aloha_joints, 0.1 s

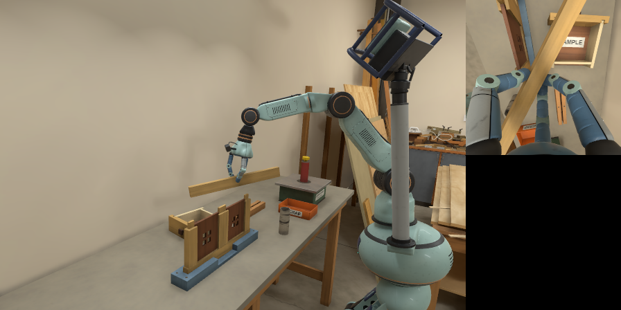R joints -33 28 72 3 63 68, 501 354 265, 10 21 -97, 80 -60 -5, 11, tips 0 -31 145, 5 1 146, -5 1 146. Torso joints 274. Base. Camera -168 1363 617, 55 -81 -21, -82 -57 3
[-0.575, 0.481, 1.248, 0.053, 1.097, 1.195, 0.08, 0.000, -0.031, 0.145, 0.005, 0.001, 0.146, -0.005, 0.001, 0.146, 0.274, 0.000, 0.000, 0.000]

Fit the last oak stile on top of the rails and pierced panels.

[-0.648, 0.526, 1.159, 0.108, 1.101, 1.018, 0.23, 0.000, -0.002, 0.132, -0.031, -0.018, 0.111, 0.030, -0.018, 0.112, 0.274, 0.000, 0.000, 0.000]
